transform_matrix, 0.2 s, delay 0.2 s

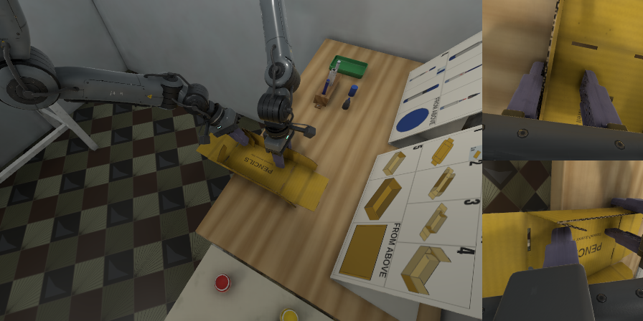R 283 -49 834, 61 21 -77, 72 25 64, 0. L 422 -39 817, 24 2 -97, -1 -100 -3, 43. Base. Camera 530 -448 1445, -30 45 -84, 86 50 -4
right matrix: -0.324 0.724 0.609 0.283 0.946 0.248 0.208 -0.049 -0.001 0.644 -0.765 0.834; gripper: 0.000
left matrix: 0.971 -0.006 0.241 0.422 -0.013 -1.000 0.025 -0.039 0.241 -0.027 -0.970 0.817; gripper: 0.043
base: 0.000 0.000 0.000

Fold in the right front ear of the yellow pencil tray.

right matrix: -0.325 0.718 0.616 0.281 0.946 0.242 0.216 -0.052 0.006 0.653 -0.757 0.843
left matrix: 0.970 -0.002 0.242 0.420 -0.012 -0.999 0.040 -0.037 0.241 -0.041 -0.970 0.809
